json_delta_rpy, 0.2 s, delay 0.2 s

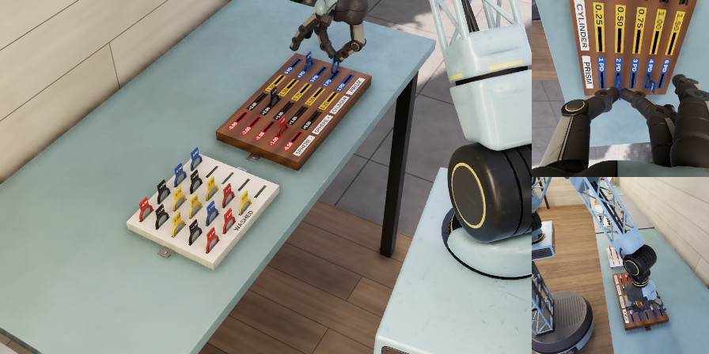R 513 -571 93, 11 -2 -99, 98 -14 11, 0, tips 0 -13 175, 30 94 177, 0 8 178, -30 94 177. Camera 69 738 996, 32 -65 -69, -91 -41 -4

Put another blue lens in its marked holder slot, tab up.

{"arm": {"position": {"x": 0.8, "y": -1.7, "z": -3.5}}}
